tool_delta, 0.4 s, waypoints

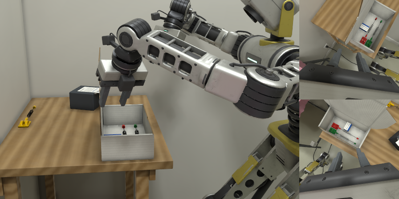R 33 235 1228, -36 89 -27, -74 -10 66, 45. L -92 270 872, -29 86 42, 89 8 44, 45. Base. Camera 485, 0 29 96, 100 -1 0

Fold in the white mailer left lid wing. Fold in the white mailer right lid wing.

R534656511523486455500 L494470530472503529500 B500500500
